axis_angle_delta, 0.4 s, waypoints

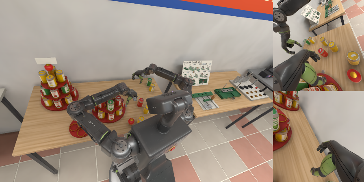R 574 -225 184, 0 0 -100, 93 38 0, 63, tips 15 8 124, 24 86 126, 7 86 125, -10 40 66, -21 39 60. L 382 -53 183, -1 1 -100, -28 96 1, 64, tips 15 -7 124, 24 -86 125, 6 -86 126, -10 -40 66, -21 -39 60. Base. Camera -124 352 972, 53 -46 -71, -50 -85 17

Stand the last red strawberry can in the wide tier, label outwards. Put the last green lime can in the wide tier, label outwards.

right position: 3.4 -13.9 -3.2; rotation: 0.00 -0.04 1.00 4.4; gripper: 6.3; thumb: 0.0 0.0 0.0; index: 0.0 0.0 0.0; middle: 0.0 0.0 0.0; little: -0.1 0.0 0.0
left position: 2.6 -10.3 -3.6; rotation: -0.22 -0.32 -0.92 1.1; gripper: 6.4; thumb: 0.0 0.0 0.0; index: 0.0 0.0 0.0; middle: 0.0 -0.1 0.0; ring: 0.0 0.0 0.0; little: 0.0 0.0 0.0
base: 0.0 0.0 0.0
